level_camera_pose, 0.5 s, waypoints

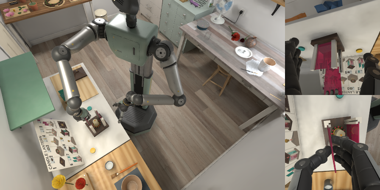R -391 1059 468, -3 98 21, 79 -11 61, 0, tips 0 -9 144, 23 5 147, 0 6 147, -23 7 147. L -162 1136 544, -48 86 -15, 24 -4 -97, 126, tips 0 76 145, 23 -74 147, 0 -74 147, -23 -74 147. Base. Camera 2105, 3 84 53, 100 -3 0
R402765367497598521579489561000t500500500i500500500m500500500r500500500 L459784386452586485524496403126t500500500i500500500m500500500r500500500 B500500500

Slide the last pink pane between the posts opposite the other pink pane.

R402787367497598521579490561000t500514493i500492496m500491496r500493497
